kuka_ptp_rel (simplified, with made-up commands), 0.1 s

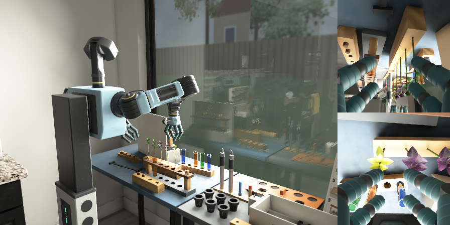R joints 110 31 -119 101 103 -67 -30, 472 -104 243, 4 3 -100, -7 100 3, 22, tips 19 -19 131, 19 19 131, -19 20 131, -19 -19 131. L joints 83 83 -109 126 -72 37 37, 383 179 201, 16 -65 -74, 97 24 0, 39, tips 19 28 131, 19 -28 131, -19 -27 131, -19 27 131. Torso joints 805. Base. Camera -636 -1184 673, 69 70 -18, 71 -71 -2

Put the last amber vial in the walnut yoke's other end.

R: PTP_REL {A1 -1.91, A2 -1.00, A3 0.67, A4 -5.75, A5 0.49, A6 -0.60, A7 -4.75}
